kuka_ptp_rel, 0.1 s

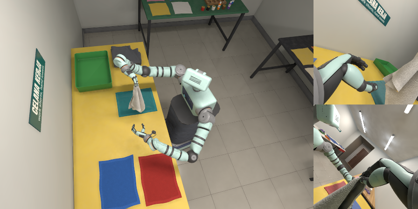R joints 96 36 -1 56 164 -132 9, 528 -115 467, -15 60 -79, -19 76 62, 0, tips 13 36 104, 18 41 105, 3 41 106. L joints 59 55 -34 95 125 -41 48, 585 81 232, -22 -94 -25, -97 23 0, 50, tips 13 -8 104, 17 -71 105, 4 -71 105. Torso joints 184. Base. Camera 776 601 1532, -26 -43 -87, -92 38 9

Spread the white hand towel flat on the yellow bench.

L: GRIP(50.0)
